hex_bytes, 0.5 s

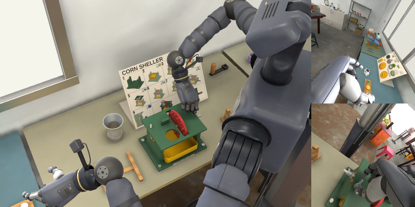R 150 1096 915, 0 100 0, 49 0 -87, 11, tips 10 32 122, 15 72 125, 6 43 74, -10 40 66, -22 39 60. L -312 851 443, -69 53 49, 58 0 81, 51, tips 15 -2 125, 15 -93 125, 6 -44 74, -10 -40 66, -22 -39 60. Base. Camera 2071, 1 76 65, 100 -1 0

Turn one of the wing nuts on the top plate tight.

87E9D78097EE8007F6B6E8567A980B80080080080080080080080080080080080080080080080080080076A800800800800800800800800800800800800800800800800800803
